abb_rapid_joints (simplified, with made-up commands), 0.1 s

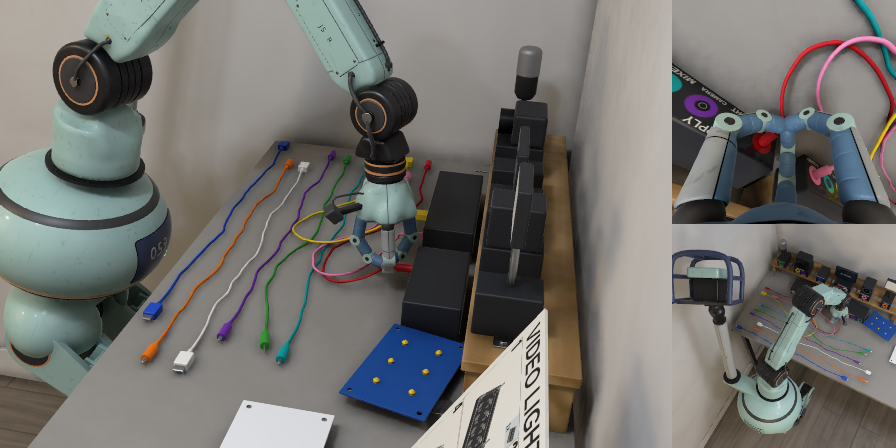R joints 15 26 105 6 34 -123, 461 -124 26, 8 0 -100, -23 97 -2, 0, tips 0 -5 133, 6 4 133, -3 7 132. Torso joints 180. Base. Camera 603 -1222 652, -18 88 -45, 98 22 3
MoveAbsJ [14.8,26.3,104.9,6.5,34.5,-123.2], v10, fine, tool0;
g_MoveTo 0.0;
Set_thumb [0.0,-4.9,132.7];
Set_index [6.4,4.1,132.9];
Set_middle [-2.6,7.1,132.5];
Set_torso [180.2];
Set_base [0.0,0.0,0.0];

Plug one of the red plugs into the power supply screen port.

MoveAbsJ [14.5,26.5,104.4,6.4,33.9,-122.8], v80, fine, tool0;
g_MoveTo 37.6;
Set_thumb [0.0,21.3,102.9];
Set_index [-25.7,-15.1,87.0];
Set_middle [26.2,-15.5,86.6];
Set_base [0.2,0.0,0.0];
